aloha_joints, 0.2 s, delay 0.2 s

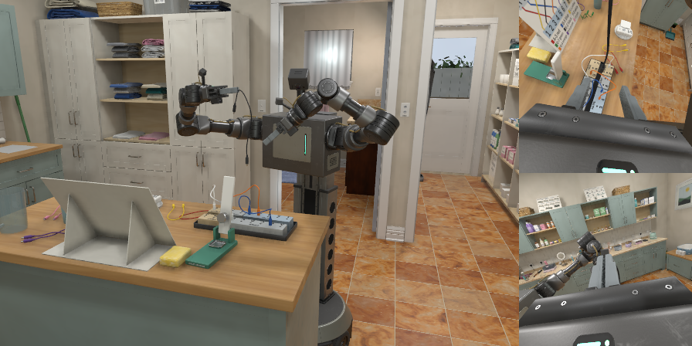R joints 96 28 -57 86 -26 35 99, 552 4 540, -8 99 12, 100 8 -1, 3. L joints 109 45 -66 110 -70 21 105, 519 139 356, 28 -69 -67, -93 -38 0, 54. Torso joints 725. Base. Camera 1796 1044 631, -78 -58 -25, -60 80 0
[1.895, 0.787, -1.143, 1.922, -1.223, 0.372, 1.828, 0.49, 1.679, 0.490, -0.997, 1.505, -0.445, 0.613, 1.734, 0.02, 0.725, 0.000, 0.000, 0.000]

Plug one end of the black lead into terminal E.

[1.894, 0.787, -1.143, 1.922, -1.223, 0.371, 1.829, 0.49, 1.668, 0.479, -0.993, 1.521, -0.430, 0.552, 1.727, 0.03, 0.725, 0.000, 0.000, 0.000]
